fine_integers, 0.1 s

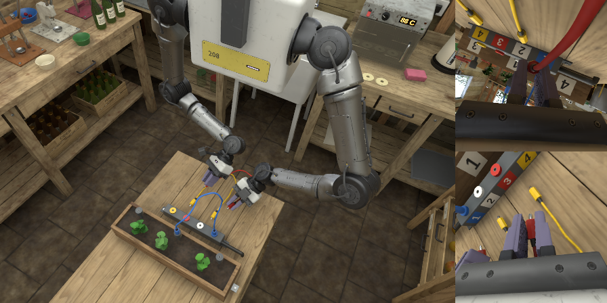R 216 -20 87, 72 -26 -65, -53 -81 -26, 14. L 252 104 69, 63 -44 -64, 34 90 -28, 14. Base. Camera 753 290 1085, -56 -25 -79, -45 89 4
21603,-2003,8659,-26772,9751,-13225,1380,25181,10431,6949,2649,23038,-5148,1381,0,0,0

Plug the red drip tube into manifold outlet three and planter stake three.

22172,-4486,10784,-23938,13108,-11971,36,25286,9110,8480,-2378,23823,-6546,33,4,1,-2
